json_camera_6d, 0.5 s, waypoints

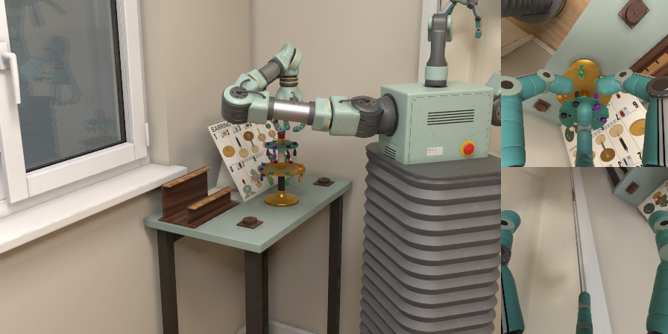R 649 -452 1926, -9 76 64, -84 -40 36, 142, tips 0 -82 147, 71 41 147, -71 41 147. L 125 -117 1967, 2 96 28, -79 19 -58, 29, tips 0 23 132, 19 -11 132, -19 -11 133. Base. Camera 729, -2 -96 -28
{"right": {"position": [0.649, -0.452, 1.926], "rotation": [-0.532, 0.511, -0.675, -0.842, -0.403, 0.359], "gripper": 0.142, "thumb": [0.000, -0.082, 0.147], "index": [0.071, 0.041, 0.147], "middle": [-0.071, 0.041, 0.147]}, "left": {"position": [0.125, -0.117, 1.967], "rotation": [0.613, 0.214, -0.761, -0.790, 0.187, -0.584], "gripper": 0.029, "thumb": [0.000, 0.023, 0.132], "index": [0.019, -0.011, 0.132], "middle": [-0.019, -0.011, 0.133]}, "base": [0.000, 0.000, 0.000]}

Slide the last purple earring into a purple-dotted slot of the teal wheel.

{"done": true}
